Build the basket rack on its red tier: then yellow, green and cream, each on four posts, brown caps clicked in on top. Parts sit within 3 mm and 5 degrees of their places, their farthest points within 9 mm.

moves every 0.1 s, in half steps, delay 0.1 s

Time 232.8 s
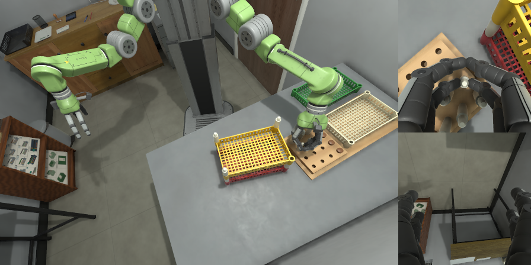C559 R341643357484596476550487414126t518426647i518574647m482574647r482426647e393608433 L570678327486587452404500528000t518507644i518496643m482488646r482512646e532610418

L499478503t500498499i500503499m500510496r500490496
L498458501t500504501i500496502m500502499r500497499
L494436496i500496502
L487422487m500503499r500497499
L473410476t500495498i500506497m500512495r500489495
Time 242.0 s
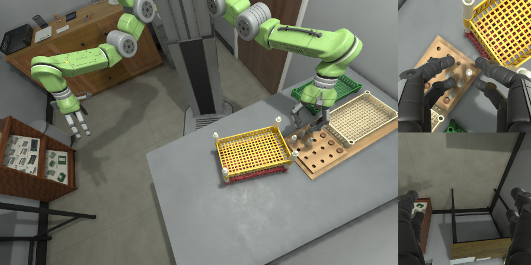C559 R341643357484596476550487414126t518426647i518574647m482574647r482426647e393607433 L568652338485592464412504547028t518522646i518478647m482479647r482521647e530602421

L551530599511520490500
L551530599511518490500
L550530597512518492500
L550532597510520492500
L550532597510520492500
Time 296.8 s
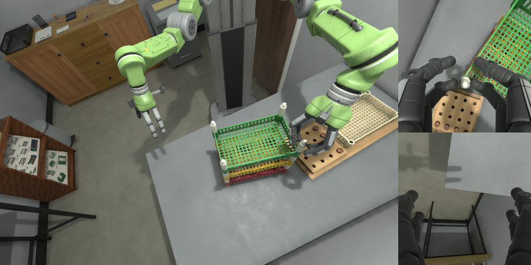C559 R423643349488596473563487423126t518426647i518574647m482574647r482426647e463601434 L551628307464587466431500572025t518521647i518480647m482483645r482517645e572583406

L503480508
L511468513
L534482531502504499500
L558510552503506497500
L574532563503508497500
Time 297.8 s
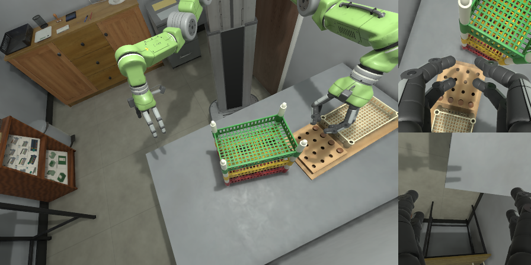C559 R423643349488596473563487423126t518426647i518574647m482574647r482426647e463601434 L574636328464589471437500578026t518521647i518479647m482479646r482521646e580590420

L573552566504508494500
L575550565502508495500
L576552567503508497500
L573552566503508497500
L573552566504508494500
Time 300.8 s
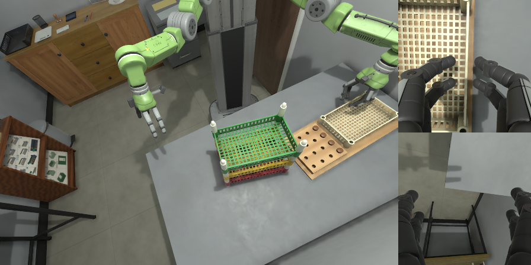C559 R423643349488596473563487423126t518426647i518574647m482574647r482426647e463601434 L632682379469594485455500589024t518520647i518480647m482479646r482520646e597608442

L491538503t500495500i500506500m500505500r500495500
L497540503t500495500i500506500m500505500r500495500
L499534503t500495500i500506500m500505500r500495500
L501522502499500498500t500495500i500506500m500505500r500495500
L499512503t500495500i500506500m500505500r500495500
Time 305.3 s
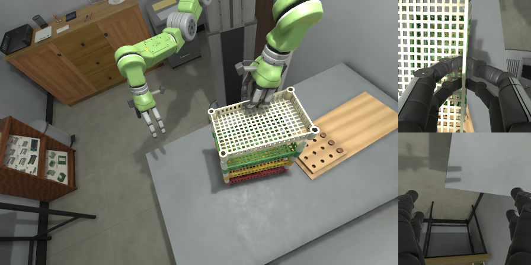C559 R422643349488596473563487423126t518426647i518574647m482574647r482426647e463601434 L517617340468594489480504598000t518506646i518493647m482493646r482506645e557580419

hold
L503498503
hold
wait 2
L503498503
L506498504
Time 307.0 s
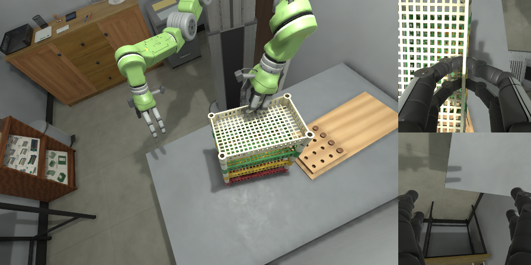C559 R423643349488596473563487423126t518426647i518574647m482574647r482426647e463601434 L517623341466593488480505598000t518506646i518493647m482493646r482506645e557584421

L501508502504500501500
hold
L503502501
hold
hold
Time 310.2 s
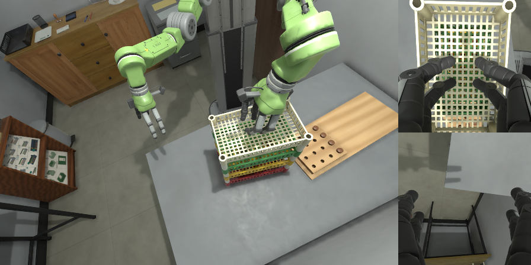C559 R422644349488596473563487423126t518426647i518574647m482574647r482426647e463601434 L516618321467594495482499598026t518521646i518479646m482480647r482521646e555571399

L502534506
L501528504
L501526502
L503526501
L503526503
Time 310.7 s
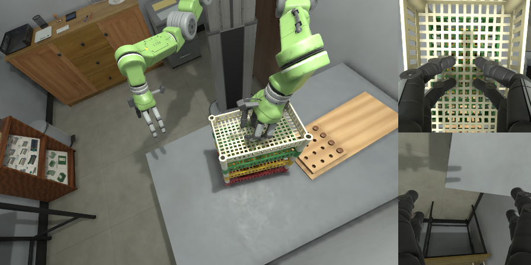C559 R423643350488596473563487423126t518426647i518574647m482574647r482426647e463601434 L516626321467594494482500598026t518521646i518479646m482480646r482521646e555577400

L504526505m500498501r500499501
Lm500498501
L503526503
Lr500500502
L503524503
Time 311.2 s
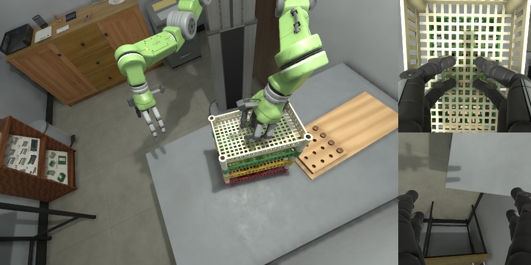C559 R422643350488596473563486423126t518426647i518574647m482574647r482426647e463601434 L516627321467594493482501598026t518521646i518479646m482480646r482521645e555577400

L503514503m500498502r500499503
L503500503
L503486503m500498502
L503468503m500498501
L501450504m500500499r500501500
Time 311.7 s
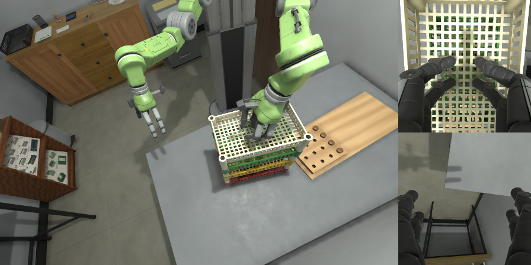C559 R423644349488596473563487423126t518426647i518574647m482574647r482426647e463601434 L516626321467594494482500598026t518521646i518479646m482478647r482520648e555576400

L502444506m500501499r500500499
L502452506
L502468506r500500499
L501484504
hold
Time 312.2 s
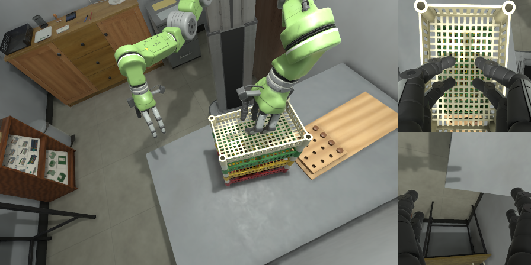C559 R422643350488596473563487423126t518426647i518574647m482574647r482426647e463601434 L516615321466594494482500598026t518521646i518479646m482478647r482520647e555570400

hold
hold
hold
hold
hold
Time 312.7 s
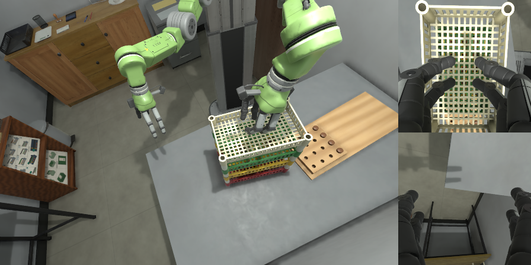C559 R423643349488596473563487423126t518426647i518574647m482574647r482426647e463601434 L516615321467594494482500598026t518521646i518479646m482478647r482521647e555569400

hold
L503498503
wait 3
Lt500502501i500497501m500498501r500503501
L501498504t500515505i500485504m500485504r500516504
Lt500534505i500466504m500466504r500534504
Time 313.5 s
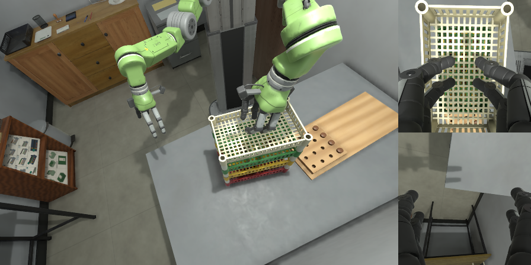C559 R423643349488596473563487423126t518426647i518574647m482574647r482426647e463601434 L516614321467594494482500598029t518523647i518477647m482477647r482522647e555569400

Lt500542500i500456500m500456499r500545499
Lt500535496i500462496m500463496r500538496
Lt500521495
Lr500509497
Li500497499
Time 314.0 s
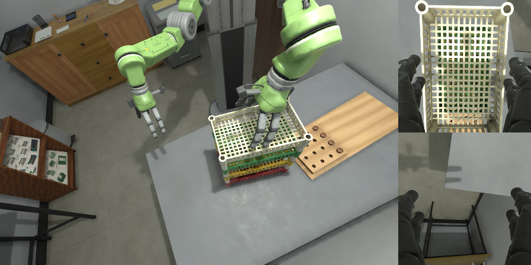C559 R422643349488596473563487423126t518426647i518574647m482574647r482426647e463601434 L516614321467594494482500598126t518571648i518429648m482429648r482571648e555569400

hold
hold
L504478505t500491500i500506500m500505500r500495500
L508456506500496500500t500487500i500511500m500510499r500489500
L529436511499488503500t500488500i500511500m500510500r500488500
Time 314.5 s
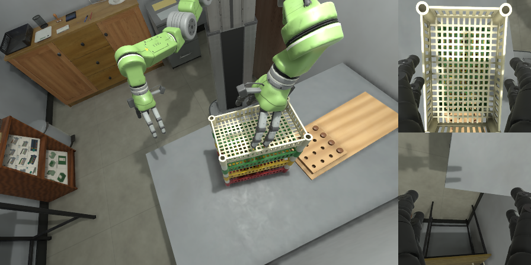C559 R423643349488596473563487423126t518426647i518574647m482574647r482426647e463601434 L516613322467594494482500598126t518572647i518428647m482428647r482572647e555568400

L553436520499478503500t500492499i500510499m500510499r500489499
L577450527497468503500t500494500i500510500m500511500r500489500
L589470533497464503500t500495500i500511500m500511500r500488500
L598490532499460503500t500495500i500512500m500511500r500488500
L598502528499460503500t500494500i500511499m500511499r500488497
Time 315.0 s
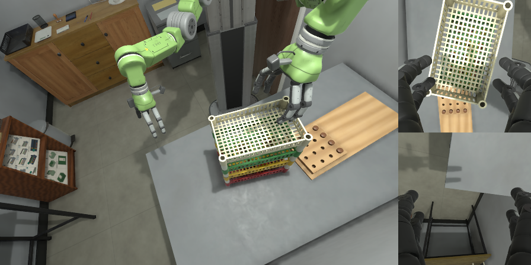C559 R423643349488596473563487423126t518426647i518574647m482574647r482426647e463601434 L532600327467593483459502591092t518556647i518448647m482447647r482551647e562566408

L596516522499460503500t500493500i500511493m500511494r500488491
L595526518498460501500t500492500i500512488m500512489r500492493
L596538516498460501500t500491497i500505493m500505493r500496493
L595548512497460503500t500491493i500503494m500504493r500497495
L594560508497462503500t500492491r500498496
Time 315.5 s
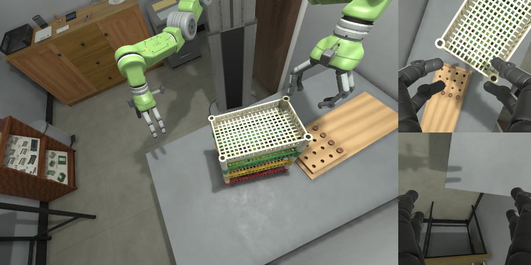C559 R423643349488596473563487423126t518426647i518574647m482574647r482426647e463601434 L554605330473592472432502573065t518545646i518464637m482463638r482537638e571574421

L590568503496462501500t500495493
L586578498498464501500t500496495i500501500m500501500
L578584494496466501500t500496501i500508498m500507498r500493498
L571590491496470501500t500501501i500501500m500499500r500501500
L566594488496472501500t500499500i500501500m500501500r500499500
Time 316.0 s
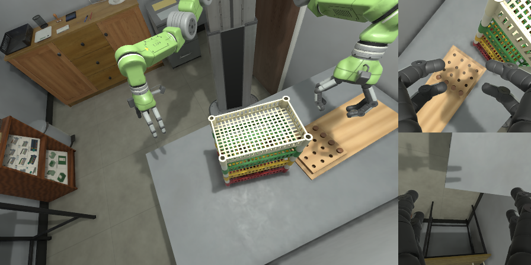C559 R423643349488596473563487423126t518426647i518574647m482574647r482426647e463601434 L579625330482590461411502545050t518534637i518469634m482468634r482532634e577585428

L563596485496472501500t500500497i500496501m500496501r500503501
L561598486498474501500
L560596484498474501500
L560596484496474501500r500501500
L556598485496476501500
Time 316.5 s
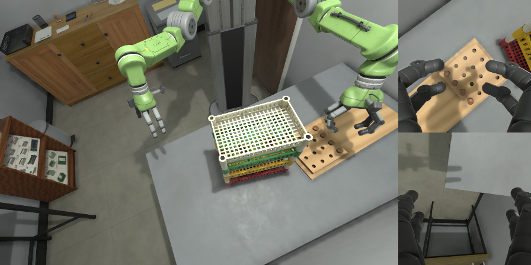C559 R423643349488596473563487423126t518426647i518574647m482574647r482426647e463601434 L595650325490590457403500523053t518535635i518465635m482465635r482534635e581595428

L554600486496478499500
L546602486496480499500
L539602489497482499500
L527592493498486501500
L518576496
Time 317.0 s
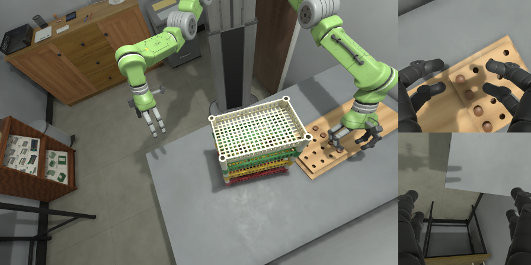C559 R423643349488596473563487423126t518426647i518574647m482574647r482426647e463601434 L608676322498589454400500505053t518535635i518465635m482465635r482535635e585603423

L508556499497496499500
L503538501
L499518503
hold
L498498501
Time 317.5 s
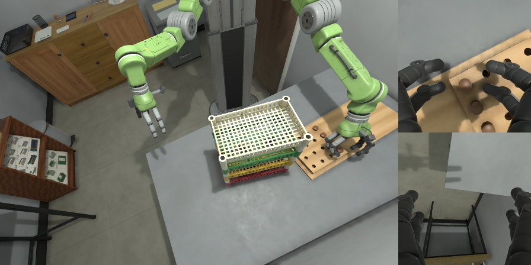C559 R423643349488596473563487423126t518426647i518574647m482574647r482426647e463601434 L609687321499588453400500502053t518535635i518465635m482465635r482535635e587606420

hold
L501500502t500498497i500502496m500503496r500497496e502488493
Re499492498 L500510500t500492496i500508496m500509496r500492496e504492488
L498522501t500489497i500512497m500512497r500488497
L497528503i500511499m500511499r500489499
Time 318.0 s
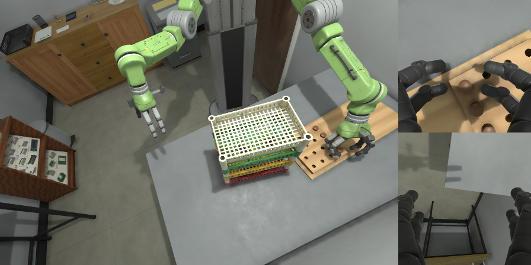C559 R423643349488596473563487423126t518426647i518574647m482574647r482426647e463600434 L609689321499588453400500502043t518529632i518470631m482470631r482530631e587605419

L501518502i500511499m500511499r500488499
L501510502t500495500i500506500m500507500r500495500
Lt500494500i500505500m500505500r500495500
Lt500492499i500505500m500505500r500496500
Lt500503499i500503499m500503499r500497499
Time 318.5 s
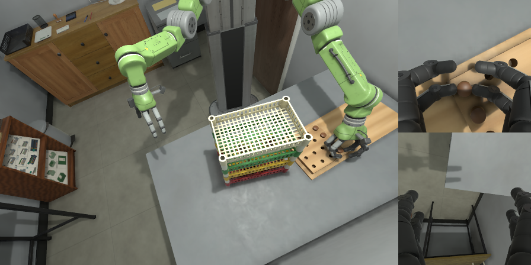C559 R423643349488596473563487423126t518426647i518574647m482574647r482426647e463600434 L609693321499588453400500502022t518520631i518482631m482482631r482518630e587606418

Lt500502498i500505497m500506497r500493497
Lt500500497i500508494m500510494r500489494
Li500508495m500510494
Li500505498m500510495
Li500501500
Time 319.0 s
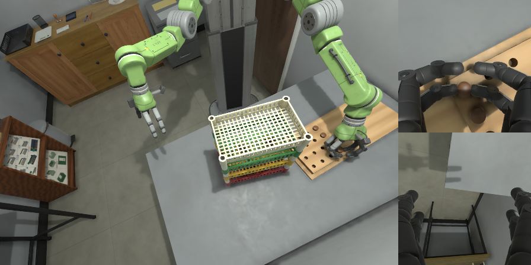C559 R423643349488596473563487423126t518426647i518574647m482574647r482426647e463600434 L609693321499588453400500502010t518518628i518492625m482484629r482516629e587606418

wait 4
L501494502
L499478503
L499458503
L492434503
L486414507500502500500
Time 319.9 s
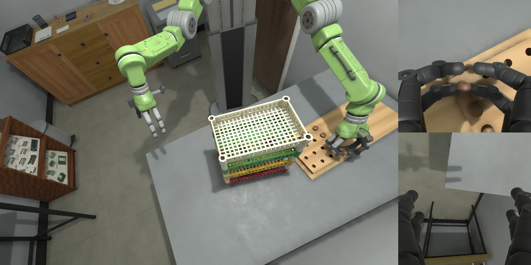C559 R423643349488596473563487423126t518426647i518574647m482574647r482426647e463600434 L609688321499588453400500502009t518517627i518492626m482484629r482516629e587606419

L474400511500504500500
L461398515501506502500
L449400517501506502500
L441402520500508500500
L434406523500508500500
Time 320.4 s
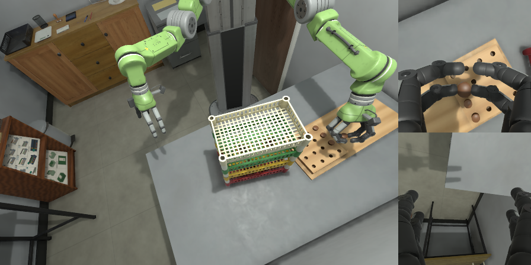C559 R423643349488596473563487423126t518426647i518574647m482574647r482426647e463600434 L600663324497588453400500506009t518517627i518492626m482484629r482516629e582600427

L431410526503510501500
Re499498498 L430412524503510501500e477480520
L430412524501510502500
L430412524501510502500
L428412525503510501500
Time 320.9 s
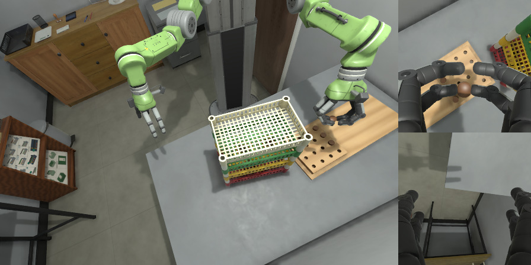C559 R423643349488596473563487423126t518426647i518574647m482574647r482426647e463599434 L582640330494588453401500514009t518517627i518492626m482484629r482516629e576595435

L424416524502510499500
L421420523500510500500
L416424520501512502500
L411426518501512502500
L407434513503512501500
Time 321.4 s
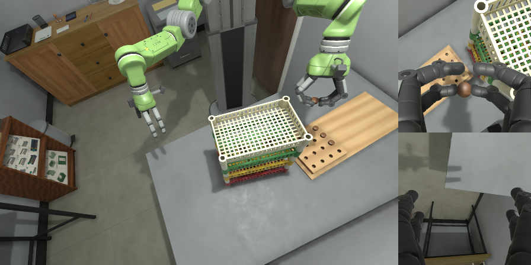C559 R423643349488596473563487423126t518426647i518574647m482574647r482426647e463599434 L562620335490588454403500522009t518517627i518492626m482484629r482516629e571590437

L403440512502512499500
L399448509500512500500
L394454506501514502500
L393462503501514502500
L392470501501514502500
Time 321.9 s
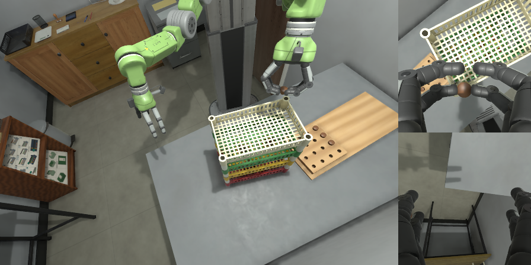C559 R423643349488596473563487423126t518426647i518574647m482574647r482426647e463599434 L536606337485588456405500533009t518517627i518492626m482484629r482516629e563585433

L391480497500514500500
L391488495498514501500
L389496491499514503500
L389504489499514503500
L392512488499514503500
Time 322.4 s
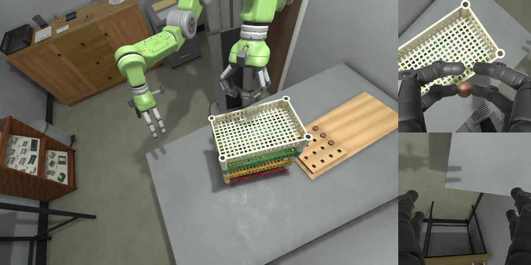C559 R423643349488596473563487423126t518426647i518574647m482574647r482426647e463599434 L510603335480589458410500543009t518517627i518492626m482484629r482516629e551579426

L399524490498512501500
L421536491498510501500
L445544493499508503500
L472542497
L490534501
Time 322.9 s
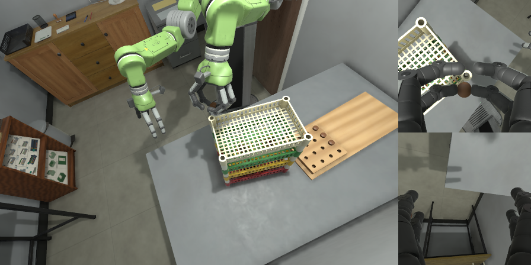C559 R422643349488596473563487423126t518426647i518574647m482574647r482426647e463599434 L486611332476589460414500552009t518517627i518492626m482484629r482516629e541578420

L501518502
hold
hold
hold
hold
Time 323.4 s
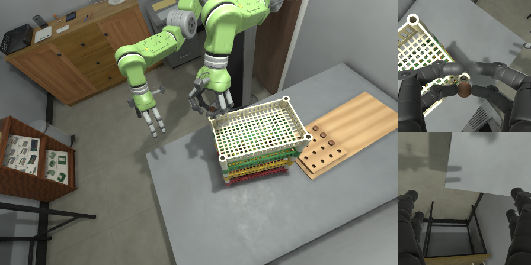C559 R423643349488596473563487423126t518426647i518574647m482574647r482426647e463599434 L485614332475588460414499552009t518517627i518492626m482484629r482516629e540580420

hold
hold
L503498501
L503498501
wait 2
L499506496
L494516489
L494522489
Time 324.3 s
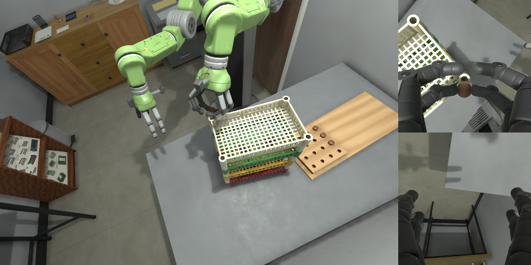C559 R423643349488596473563487423126t518426647i518574647m482574647r482426647e463599434 L485615331475588460414499552009t518517627i518492626m482484629r482516629e540580420

L496520495
L500520500
L501516504
L503510503
hold
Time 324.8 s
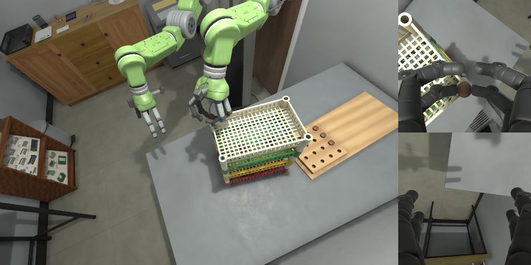C559 R422643349488596473563487423126t518426647i518574647m482574647r482426647e463599434 L484620329475588460414499552009t518517627i518492626m482484629r482516629e539581418

hold
hold
Li500499500m500508496r500492496
Lt500502502i500494503m500503499r500497499
Lt500504503i500488505m500496501r500504501
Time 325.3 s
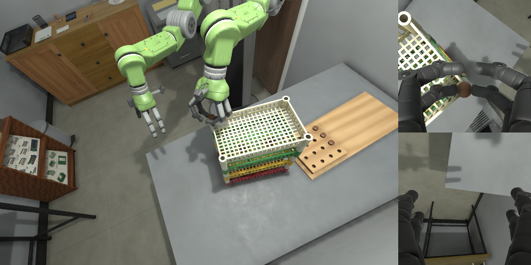C559 R422643349488596473563487423126t518426647i518574647m482574647r482426647e463599434 L484621329475588460414500552009t518517627i518492626m482484629r482516629e539582418

L501500504t500505503i500487504m500494501r500506501
Lm500494501r500506501
hold
Lm500499500r500501500
hold
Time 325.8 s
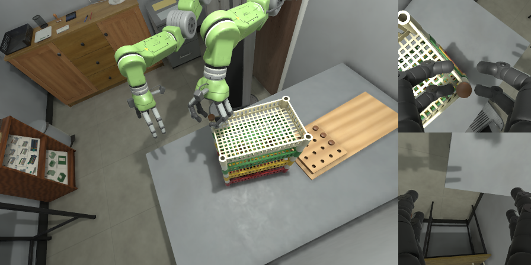C559 R423643349488596473563487423126t518426647i518574647m482574647r482426647e463599434 L484621329475588460414499552027t518522631i518479630m482478630r482522630e539582419

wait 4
L503494503
L503484503
L503478503
L503478503
L503484503
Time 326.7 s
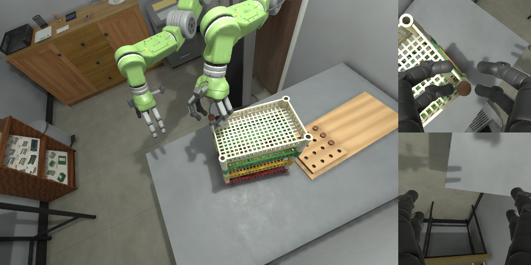C559 R423643349488596473563487423126t518426647i518574647m482574647r482426647e463599434 L484619329475588460414499552029t518523631i518478630m482477630r482523630e539581418

hold
hold
hold
Lt500496500i500503500m500503500r500498500
Lt500491500i500508500m500508500r500492500
Lt500489500i500511500m500512500r500488500
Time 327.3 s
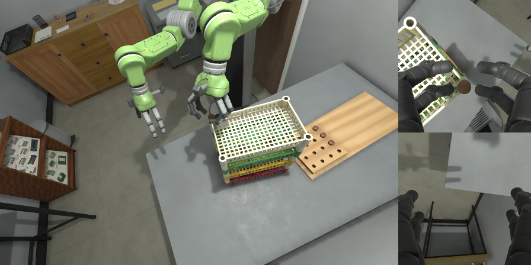C559 R422643349488596473563487423126t518426647i518574647m482574647r482426647e463599434 L484617329475588460414499552027t518522631i518478630m482478630r482522630e539580418

Lt500500499i500502499m500502499r500498499
Lt500498498i500505497m500505497r500496497
Lt500499500i500504500m500503500r500496500
Li500503501r500497501
Lt500497501i500502502r500497502
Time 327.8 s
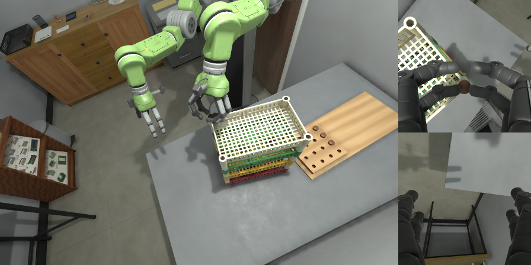C559 R423643349488596473563487423126t518426647i518574647m482574647r482426647e463599434 L484617329475588460414499552010t518514630i518488629m482487629r482513629e539580418

Lt500498499i500503499m500503499r500498499
Lt500499500i500501500m500501500r500499500
Lt500499499i500503499m500502499r500497499
Lt500496498i500506497m500506497r500493497
Lt500499501i500499501m500499501r500500501
hold
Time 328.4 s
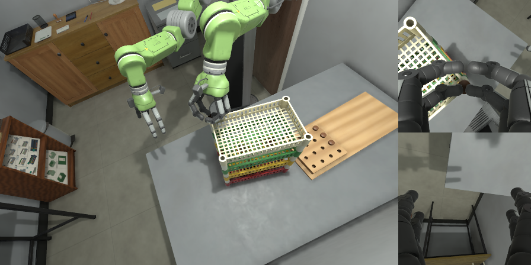C559 R423643349488596473563487423126t518426647i518574647m482574647r482426647e463599434 L484617329475588460414499552001t518510629i518492629m482492629r482508629e539580418

L501500504m500497502
L501510504t500501500
L501522504r500501500
L503530501
L503540503
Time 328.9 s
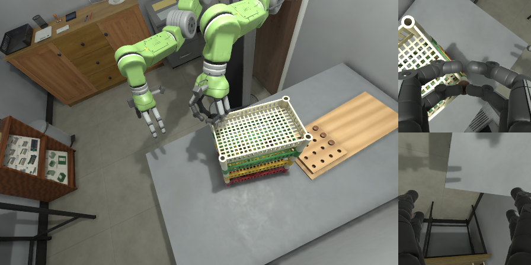C559 R423643349488596473563487423126t518426647i518574647m482574647r482426647e463599434 L484618329475588460414499552004t518510631i518490631m482490630r482510630e539581419

L503550503501500497500r500501502
L505556502m500499503
L505556502m500499504r500500504
L506552500m500499506r500500505
L506540500r500500506
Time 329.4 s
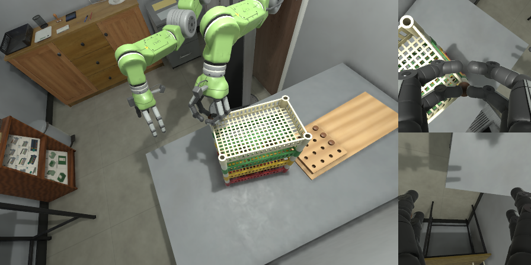C559 R423643350488596473563486423126t518426647i518574647m482574647r482426647e463599434 L483619329475588459414500552005t518511630i518490631m482490627r482511627e539581418

L506526500m500498507r500501507
L504518501m500498507r500501507
L504512501m500498507r500501506
L505512502m500497506
Lr500502504
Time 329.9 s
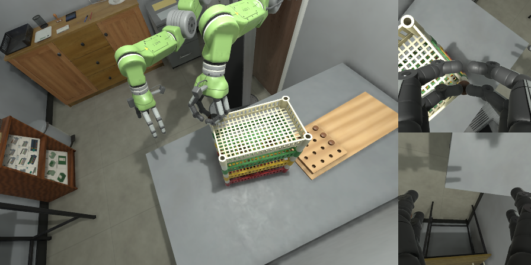C559 R423643349488596473563487423126t518426647i518574647m482574647r482426647e463600434 L484618329476588460414500552005t518511630i518490631m482491631r482510631e539580418

hold
Lm500496503
L503516501t500502500i500498500m500494503r500505503
L503508501t500507500i500492500m500487502r500512502
L504498501t500513502i500487500m500479502r500520502
L507480502t500516500i500484499m500471500r500528500
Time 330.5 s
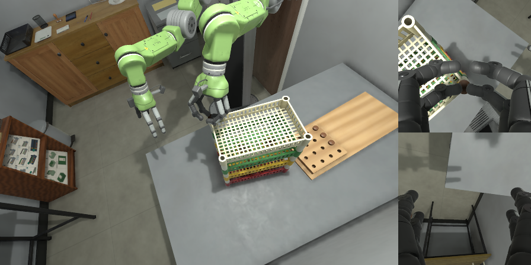C559 R423643349488596473563487423126t518426647i518574647m482574647r482426647e463599434 L484618329476588460414500552014t518515631i518485631m482486632r482513632e539580418

L516462503t500517503i500482504m500477502r500524502
L548460505496498501500t500512503m500491501r500510501
L584472505496494501500t500506503m500500501r500501501
L608486506496492501500
L616496505497492503500
